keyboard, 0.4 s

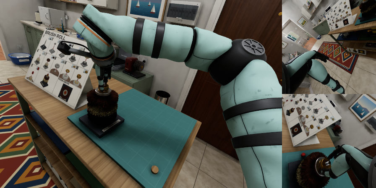R -95 203 395, -1 100 0, 7 0 100, 16, tips 11 19 104, 14 58 105, 6 38 53. L -367 141 -109, 0 100 0, 53 0 -85, 81, tips 13 10 103, 18 -89 104, 3 -90 105. Base. Head -33 14. Camera 1240, 8 48 87, 99 -17 0

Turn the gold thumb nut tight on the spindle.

R> e8 x15
